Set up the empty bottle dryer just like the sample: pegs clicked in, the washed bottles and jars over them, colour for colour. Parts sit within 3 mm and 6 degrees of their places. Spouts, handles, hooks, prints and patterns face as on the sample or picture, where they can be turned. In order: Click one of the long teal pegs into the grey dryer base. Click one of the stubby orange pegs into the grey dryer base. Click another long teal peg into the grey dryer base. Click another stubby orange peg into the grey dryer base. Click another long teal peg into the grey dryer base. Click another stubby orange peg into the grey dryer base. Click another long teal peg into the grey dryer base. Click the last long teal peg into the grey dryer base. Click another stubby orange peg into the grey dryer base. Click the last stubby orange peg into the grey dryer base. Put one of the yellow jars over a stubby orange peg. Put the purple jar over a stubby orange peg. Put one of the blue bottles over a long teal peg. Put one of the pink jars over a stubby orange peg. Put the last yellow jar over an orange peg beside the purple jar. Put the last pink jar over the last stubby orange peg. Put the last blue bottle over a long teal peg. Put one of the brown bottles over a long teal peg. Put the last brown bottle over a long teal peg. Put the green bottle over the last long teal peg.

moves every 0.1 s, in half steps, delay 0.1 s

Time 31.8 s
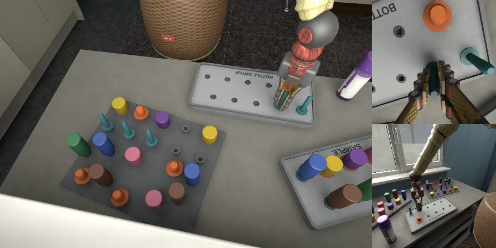C559 R567665366500600500587500451014e530516425

R493530509
R493534509
R493538511502500502500
R491542511
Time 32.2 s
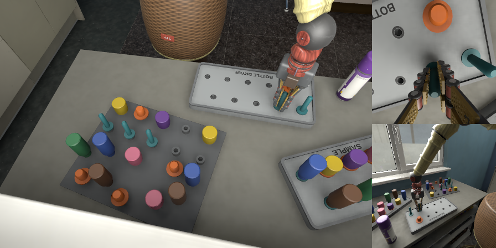C559 R567666367501600500587500450013e530517424

R490544513
R491540511
R493522507
R496508503500500500500
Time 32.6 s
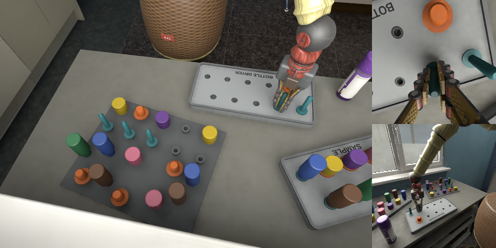C559 R567667367500600500587500450013e530518424

R498504502
hold
hold
R498500502498500500513
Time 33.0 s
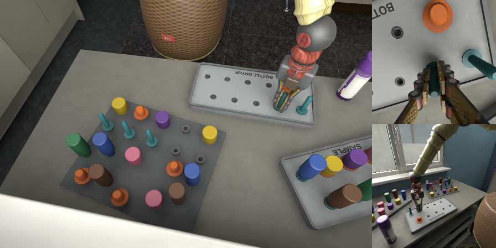C559 R567667367500600501587501450013e530517424

R498498502
hold
R498494502
R498474502
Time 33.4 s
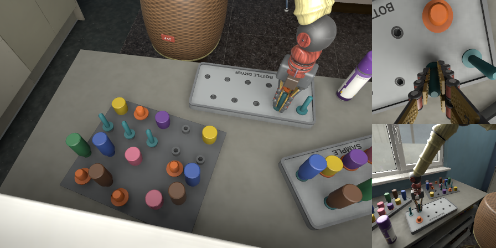C559 R567667367500600500587500450015e530517425

R498446504
R498412504
R493392505
R467394504
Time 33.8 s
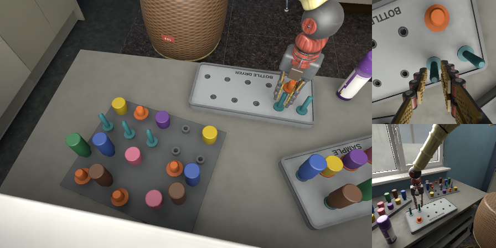C559 R566652367500600499587500450027e526507431

R437412501500500500517
R408442497502498500500
R390468495
R381492498
